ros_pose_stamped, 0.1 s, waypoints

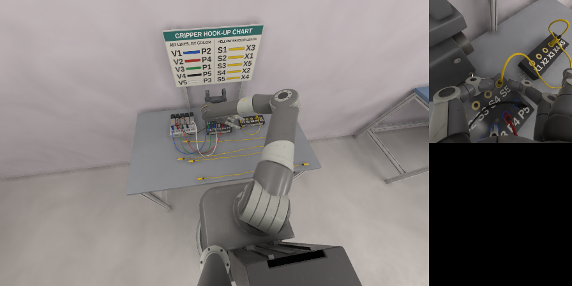R 715 -52 919, 46 -51 -73, -72 -70 4, 24, tips 0 -25 158, 30 124 158, 0 23 160, -30 124 158. Base. Camera 7 146 1763, 51 -8 -86, -15 -99 0
pose: {position: {x: 0.7155, y: -0.0522, z: 0.9195}, orientation: {x: 0.859, y: -0.355, z: 0.332, w: 0.160}}
gripper: {position: 0.0244}
thumb: {thumb_x: 0.0000, thumb_y: -0.0252, thumb_z: 0.1579}
index: {index_x: 0.0303, index_y: 0.1235, index_z: 0.1577}
middle: {middle_x: 0.0000, middle_y: 0.0225, middle_z: 0.1598}
ring: {ring_x: -0.0303, ring_y: 0.1237, ring_z: 0.1576}
base: {forward: 0.0000, left: 0.0000, turn_left: 0.000}

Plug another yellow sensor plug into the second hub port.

pose: {position: {x: 0.7126, y: -0.0492, z: 0.9226}, orientation: {x: 0.859, y: -0.355, z: 0.331, w: 0.161}}
gripper: {position: 0.0254}
thumb: {thumb_x: 0.0000, thumb_y: -0.0250, thumb_z: 0.1572}
index: {index_x: 0.0303, index_y: 0.1238, index_z: 0.1578}
middle: {middle_x: 0.0000, middle_y: 0.0227, middle_z: 0.1597}
ring: {ring_x: -0.0303, ring_y: 0.1236, ring_z: 0.1576}
base: {forward: -0.0001, left: 0.0000, turn_left: 0.000}
